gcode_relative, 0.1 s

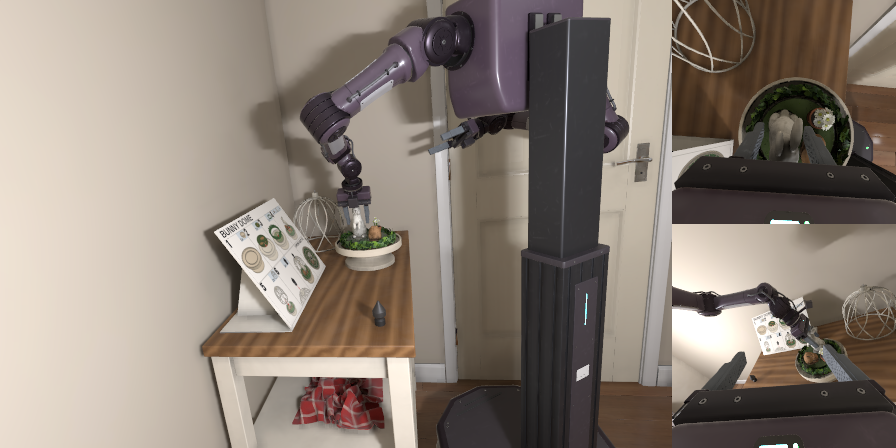R 318 13 380, 17 96 -23, 88 -26 -40, 110. L 441 277 153, 29 -19 -94, -55 -83 0, 56. Base. Camera -665 811 448, 90 -37 -24, -40 -91 -12

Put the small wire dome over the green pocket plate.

T2 G91 G1 X-1.5 Y1.3 Z11.0
